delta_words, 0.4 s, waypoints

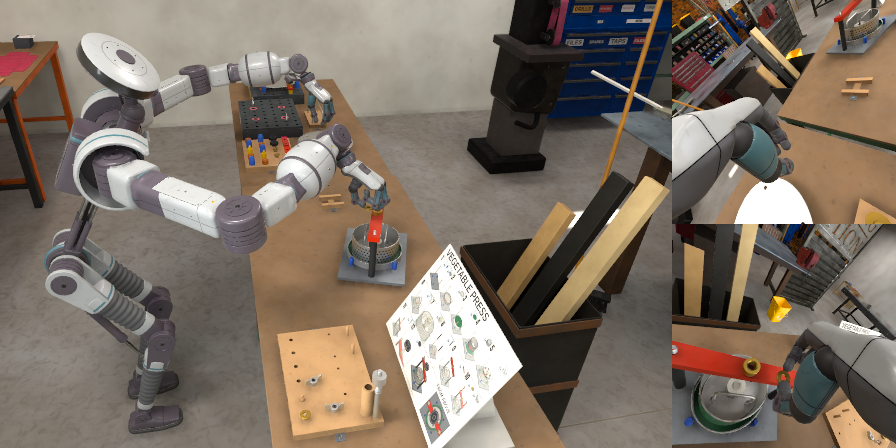R 128 897 1483, 2 100 -2, 90 -3 -44, 9, tips 24 36 134, 27 75 136, 9 55 79. L -47 914 2262, 0 100 1, -89 0 45, 16, tips 21 -40 153, 30 -76 155, 6 -76 155. Base. Camera 1107, 1 54 84, 100 -3 0

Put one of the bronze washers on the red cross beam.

R right 45 up 2 away 139 ccw 3 close 9t501509496i502491496m500500500 L right 0 tipaway 0 open 1t500500500i500500500m500499499 B500500500
